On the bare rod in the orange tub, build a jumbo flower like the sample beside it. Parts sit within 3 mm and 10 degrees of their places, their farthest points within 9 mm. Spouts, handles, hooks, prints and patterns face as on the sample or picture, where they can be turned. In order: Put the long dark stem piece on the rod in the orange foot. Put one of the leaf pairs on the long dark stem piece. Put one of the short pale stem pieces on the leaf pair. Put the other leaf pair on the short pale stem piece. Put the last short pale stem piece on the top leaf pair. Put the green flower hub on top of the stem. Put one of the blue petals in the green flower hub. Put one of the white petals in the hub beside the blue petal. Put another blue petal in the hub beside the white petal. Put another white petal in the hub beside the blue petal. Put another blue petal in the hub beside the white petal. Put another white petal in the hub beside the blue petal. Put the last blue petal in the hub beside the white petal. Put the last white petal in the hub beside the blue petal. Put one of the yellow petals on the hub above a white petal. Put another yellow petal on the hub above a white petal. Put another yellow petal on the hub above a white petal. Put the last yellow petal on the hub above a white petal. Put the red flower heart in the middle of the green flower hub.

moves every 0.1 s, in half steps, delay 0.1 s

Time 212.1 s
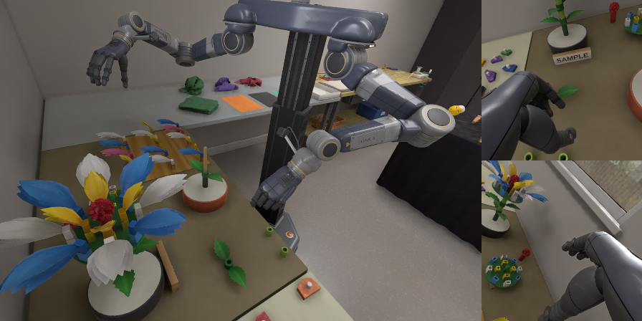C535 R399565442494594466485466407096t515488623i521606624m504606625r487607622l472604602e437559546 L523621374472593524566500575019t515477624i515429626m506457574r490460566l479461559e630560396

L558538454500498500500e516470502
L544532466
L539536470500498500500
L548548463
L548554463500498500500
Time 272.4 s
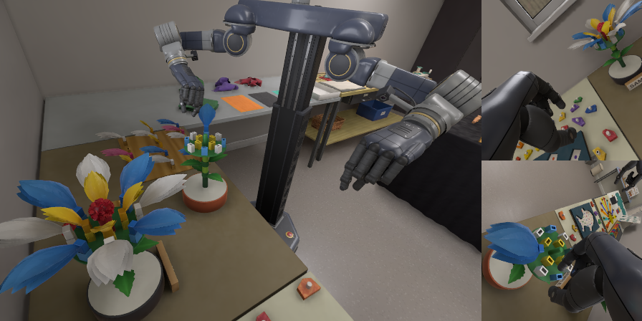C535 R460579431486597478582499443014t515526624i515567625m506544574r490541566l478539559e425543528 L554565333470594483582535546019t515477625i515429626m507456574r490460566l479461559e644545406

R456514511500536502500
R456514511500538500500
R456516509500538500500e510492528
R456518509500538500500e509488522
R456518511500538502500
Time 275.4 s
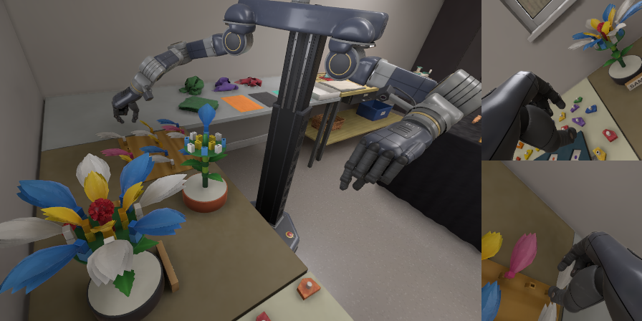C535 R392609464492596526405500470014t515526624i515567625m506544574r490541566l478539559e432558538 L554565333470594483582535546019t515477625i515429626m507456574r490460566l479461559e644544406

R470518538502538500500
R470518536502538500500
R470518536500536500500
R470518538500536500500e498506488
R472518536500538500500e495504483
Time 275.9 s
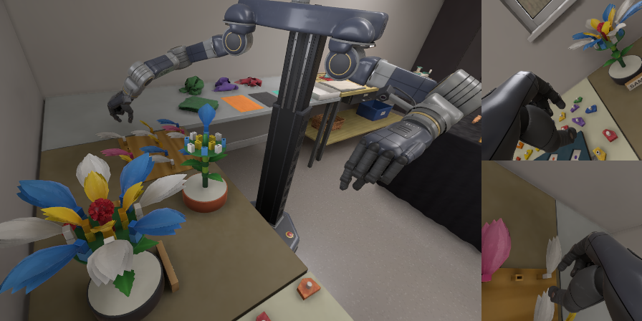C535 R384613473501596527400500502014t515526624i515567625m506544574r490541566l478539559e432561536 L554565333470594483582535546019t515477625i515429626m507456574r490460566l479461559e644544406

R474518534500538500500
R474522534500538500500
R472522534502538500500
R475522532502538500500
R477524531500538502500
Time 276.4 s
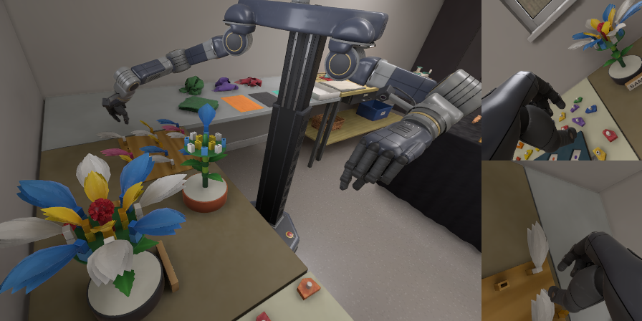C535 R377619483511596525408500538014t515526624i515567625m506544574r490541566l478539559e432563531 L554565333470594483582535546019t515477625i515429626m507456574r490460566l479461559e644544406

R479526529500536502500e494504473
R480526527500536500500
R482528525500538500500
R486534522500538500500
R489536517500536500500
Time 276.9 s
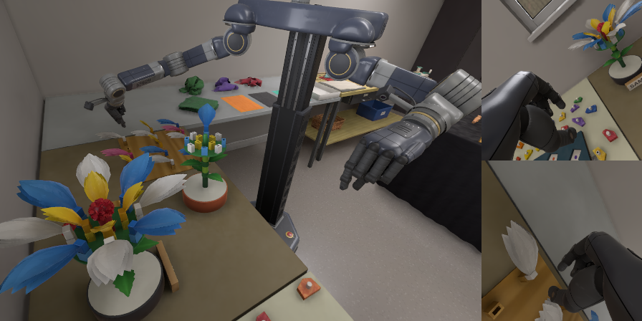C535 R371628491520596519430500571014t515526624i515567625m506544574r490541566l478539559e430566520 L554565333470594483582535546019t515477625i515429626m507456574r490460566l479461559e644544406

R494532509500530500500
R499524506502522502500
R499514504502512502500
hold
R502498500
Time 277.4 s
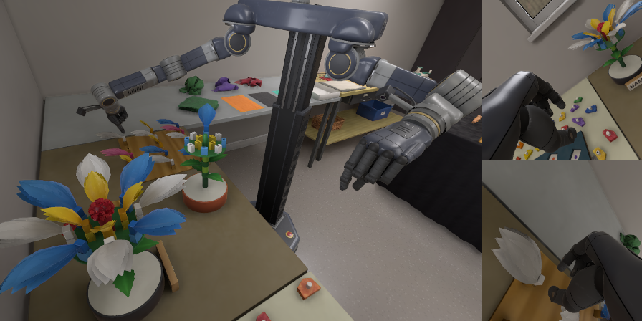C535 R370635492523596515446500584014t515526624i515567625m506544574r490541566l478539559e430567513 L554565333470594483582535546019t515477625i515429626m507456574r490460566l479461559e644544406

hold
R502502502
R500522502
R500542500t500504500i500496500
R502550500t500505500
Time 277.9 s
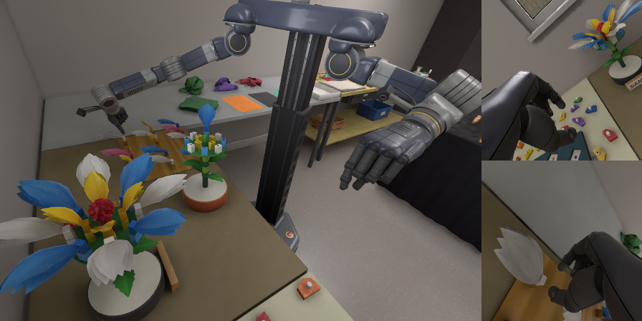C535 R369637492523596515446500584014t515526624i515567625m506544574r490541566l478539559e430568512 L554565333470594483582535546019t515477625i515429626m507456574r490460566l479461559e644544406

R502544502i500496500
R500524502t500504500i500495500
R502506502t500504500i500495500
R502498500498500500500t500504500i500495500
Rt500501500i500498500
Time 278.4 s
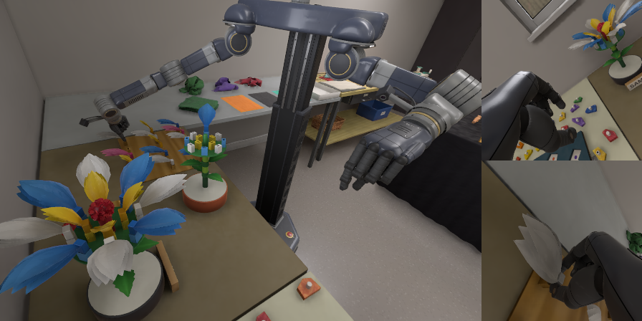C535 R369646492523596515446500584005t515532624i515561626m506544574r490541566l478539559e431571508 L554565333470594483582535546019t515477625i515429626m507456574r490460566l479461559e644544406

Rt501504498i501495498m500500499r500500499
Rt501509497i502491496m500500497r500500497l501500497
Rt501511496i502489496
Rm500500497r500500497
Ri501491497m500500497r500500497l501500498
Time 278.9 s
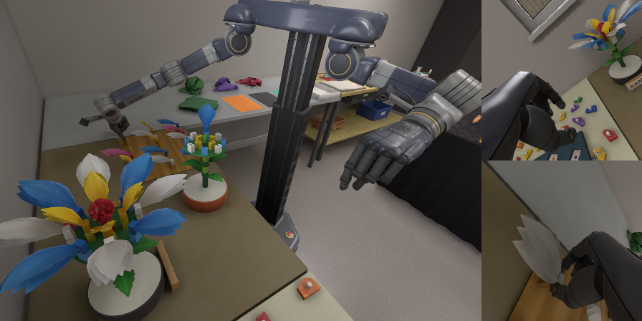C535 R369646492524596515446500584003t515533624i516559625m506544572r490541564l479539557e431571508 L554565333470594483582535546019t515477625i515429626m507456574r490460566l479461559e644544406

R502498500m500500497r500500497l500500498
Rm500500497r500500497l500500498
Rt501509498m500500497r500500497l500500498
hold
Rm500500497r500501497l500501498
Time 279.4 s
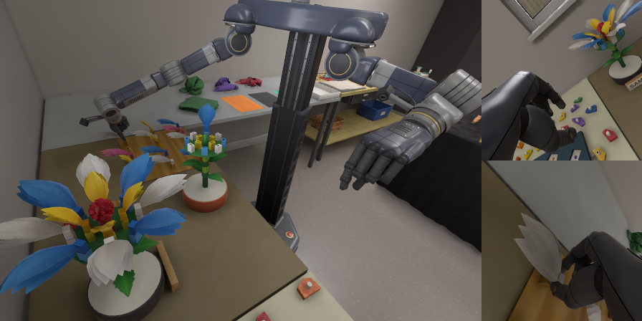C535 R370646492523596515446500584002t515534624i516559625m506544567r490540559l479539553e431571508 L554565333470594483582535546019t515477625i515429626m507456574r490460566l479461559e644544406

R502488500
R502468500t501507498i501492498m500500497e492486513
R502452502500496500500m500501498r499501499l500501499e490480525
R502446502500488500500
R506442499500480500500r499501499l500501499
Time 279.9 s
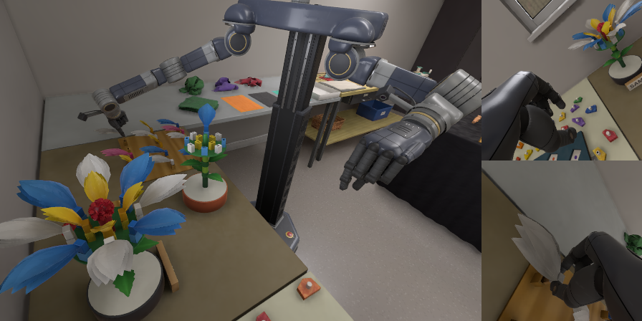C535 R370638492523596515444500583002t515534624i516559625m507545563r490542557l478541551e430568511 L554565333470594483582535546019t515477625i515429626m507456574r490460566l479461559e644544406

R515440494500470500500t500506498i501493497r500501499
R522438489500464500500
R528438486500462500500e502484551
R535442483500462500500t501507498i501494498e503482547
R542446480500462500500e504484541
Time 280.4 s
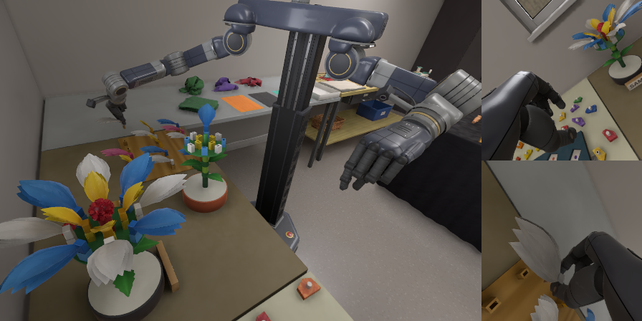C535 R375622489516596522421499562003t515534624i516558624m507545563r490543556l478542551e431565526 L554565333470594483582535546019t515477625i515429626m507456574r490460566l479461559e644544406

R544448479500462502500e505484535
R546450477500462500500e505484531
R548450475498462500500e504482527
R551452474498464500500
R553454474500464500500
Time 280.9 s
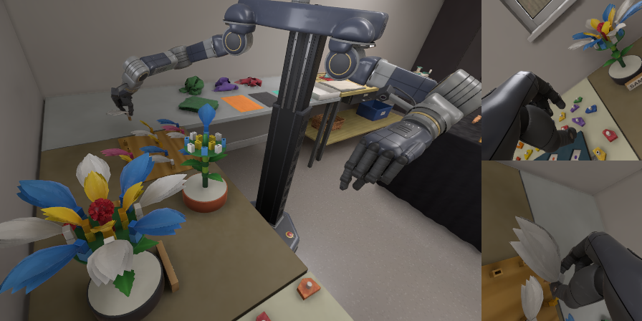C535 R387608482506596526404499529003t515534624i516558625m507545563r490543556l478542551e432560536 L554565333470594483582535546019t515477625i515429626m507456574r490460566l479461559e644544406

R553454472500462500500
R555454472498462500500
R555454474498462500500e498478512
R555454474500462500500e494474509
R555456472500462500500e495478505
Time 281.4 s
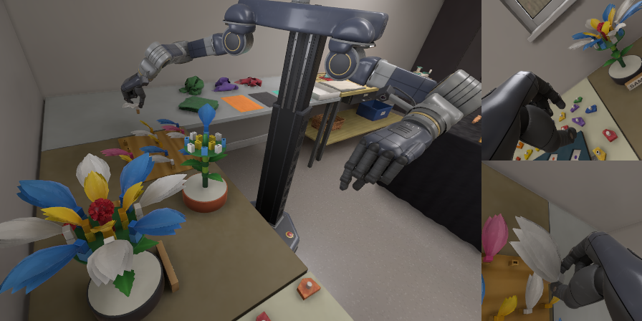C535 R401595474496596526400498493003t515534624i516558625m507545563r490543556l478542551e433556541 L554565333470594483582535546019t515477625i515429626m507456574r490460566l479461559e644544406

R555456472498462500500e496478499
R555454474498462500500
R555456474500462500500
R553456474500464500500
R553454472498464498500
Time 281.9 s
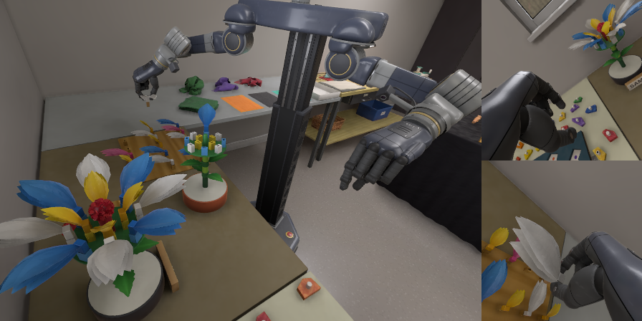C535 R416583466486596523409497458003t515534624i516558625m507545563r490543556l478542551e432550542 L554565333470594483582535546019t515477625i515429626m507456574r490460566l479461559e644544406

R555454474498462498500e491480491
R555456474498462500500e490478488
R555458474498462500500e490480484
R557460475498462500500e489484480
R557462473498462500500e488482476
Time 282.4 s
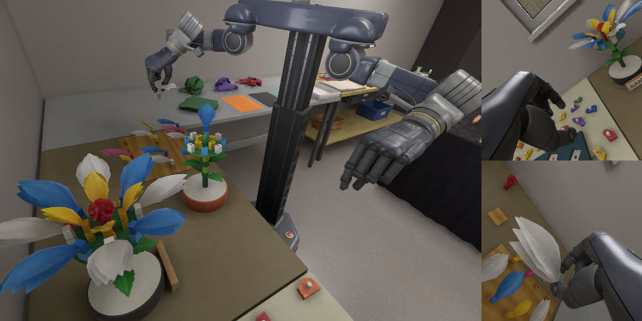C535 R430571458480597516430497429003t515534624i516558625m507545563r490543556l478542551e429545538 L554565333470594483582535546019t515477625i515429626m507456574r490460566l479461559e644544406

R557466473500462498500
R557468473500462500500
R557472473498462500500
R559472473498462498500
R559476471498462498500
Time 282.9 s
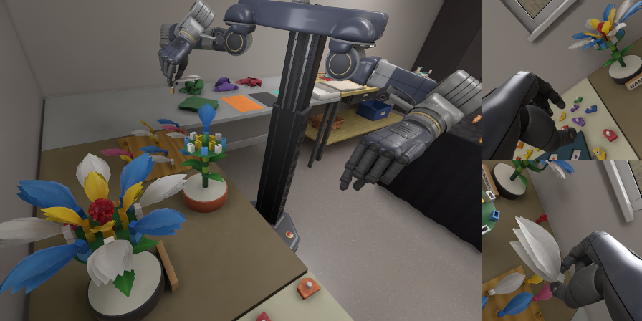C535 R446562449476597507460496408003t515534624i516558625m507545563r490543556l478542551e425541530 L554565333470594483582535546019t515477625i515429626m507456574r490460566l479461559e644544406

R559480471498462500500e490488458
R561484471498464500500e491488454
R562490469498464498500e494494450
R555494472500466498500
R546498479500472498500
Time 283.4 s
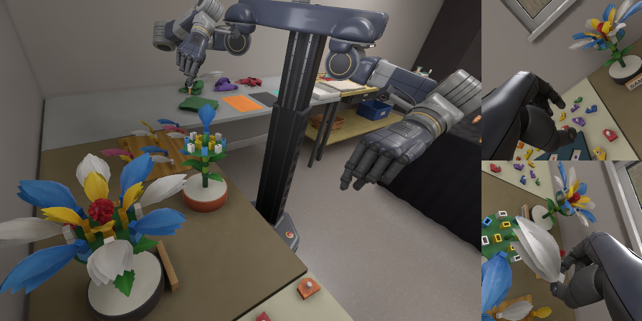C535 R463558440476597497495496400003t515534624i516558625m507545563r490543556l478542551e422538518 L554565333470594483582535546019t515477625i515429626m507456574r490460566l479461559e644544406

R544500481498474500500
R548506477498470500500
R550512476498464498500
R548518477498462498500
R542524480498462498500e504528485
